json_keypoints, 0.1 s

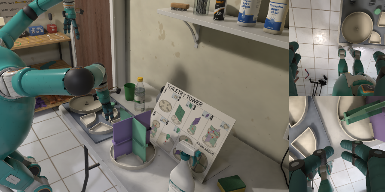R 396 -324 900, 13 -9 -99, -30 -95 5, 12, tips 0 -14 143, 12 14 145, -12 15 145. L 473 186 1165, 0 0 -100, 0 -100 0, 126, tips 0 75 145, 12 -74 147, -12 -74 147. Base. Camera -109 -1228 1571, 55 69 -48, 79 -61 2
{"right": {"points": [380.3, -312.8, 1018.7, 400.5, -308.7, 899.4, 390.8, -339.0, 901.0], "thumb": [0.0, -14.2, 143.4], "index": [11.5, 14.3, 145.3], "middle": [-11.5, 15.3, 145.1]}, "left": {"points": [472.8, 185.9, 1284.5, 472.7, 113.2, 1164.3, 472.6, 259.3, 1164.8], "thumb": [0.0, 75.1, 145.4], "index": [11.5, -74.0, 146.6], "middle": [-11.5, -74.0, 146.6]}, "base": [0.0, 0.0, 0.000]}

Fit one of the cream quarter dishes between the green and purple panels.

{"right": {"points": [383.4, -277.7, 984.6, 399.8, -265.8, 864.4, 384.3, -305.0, 865.8], "thumb": [0.0, -20.5, 145.1], "index": [11.5, 18.6, 146.3], "middle": [-11.5, 19.4, 146.1]}, "left": {"points": [473.0, 186.2, 1283.6, 472.8, 113.5, 1163.4, 472.6, 259.6, 1163.8]}}
